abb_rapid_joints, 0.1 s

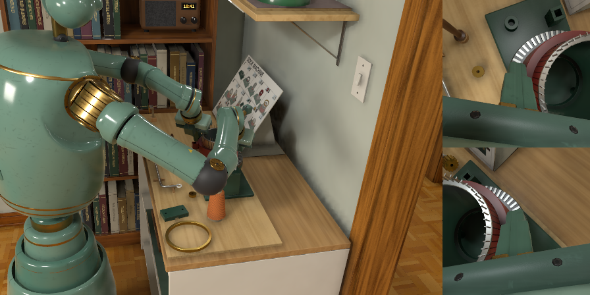R joints 58 49 -56 106 73 -68 -145, 581 -189 135, 53 36 -77, 55 -83 -1, 0. L joints 84 -9 -90 77 100 -134 -13, 496 -60 137, 39 30 -87, 57 -82 -3, 0. Torso joints 286. Base. Camera -321 -1240 882, 54 69 -48, 80 -59 6
T_ROB_R: MoveAbsJ [58.0,48.6,-56.5,105.9,73.1,-68.1,-144.6], vmax, fine, tool0;
T_ROB_R: g_MoveTo 0.0;
T_ROB_L: MoveAbsJ [84.3,-9.4,-90.0,77.4,99.6,-134.0,-12.7], vmax, fine, tool0;
T_ROB_L: g_MoveTo 0.0;
Set_torso [285.7];
Set_base [0.0,0.0,0.0];

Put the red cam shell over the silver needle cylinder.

T_ROB_R: MoveAbsJ [57.9,48.6,-56.6,106.1,74.3,-67.7,-145.3], vmax, fine, tool0;
T_ROB_L: MoveAbsJ [84.1,-9.3,-90.0,77.8,98.9,-133.5,-12.7], vmax, fine, tool0;
